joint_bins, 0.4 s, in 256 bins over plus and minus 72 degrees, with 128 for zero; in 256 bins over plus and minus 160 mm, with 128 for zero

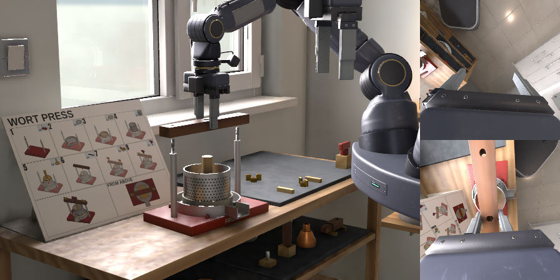R joints 5 41 27 83 -39 71 -4, 527 -142 234, 0 -1 -100, -62 79 0, 36. L joints 13 6 -5 79 -19 88 -18, 393 423 406, 0 0 -100, 0 100 0, 110. Torso joints 575. Base. Camera 708 1430 490, -12 -98 -18, -99 12 -1

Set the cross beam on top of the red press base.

129 129 128 129 128 126 128 60 128 128 128 128 128 128 128 255 128 128 128 128
